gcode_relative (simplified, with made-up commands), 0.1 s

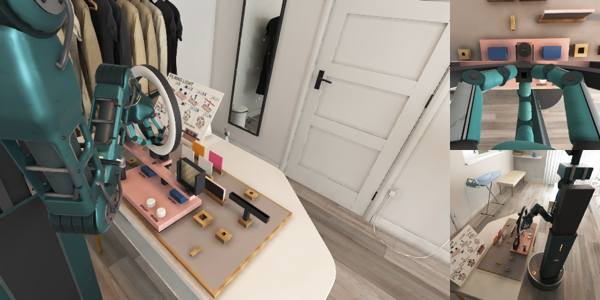R -29 362 238, 13 32 -94, 62 -76 -17, 18, tips 0 -22 152, 16 9 151, -10 6 151. Base. Camera 369 -161 595, -25 82 -51, 93 35 11

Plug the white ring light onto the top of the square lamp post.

G91 G1 X0.1 Y-0.6 Z-1.4 A-0.7 B0.1 C0.3 S3.0
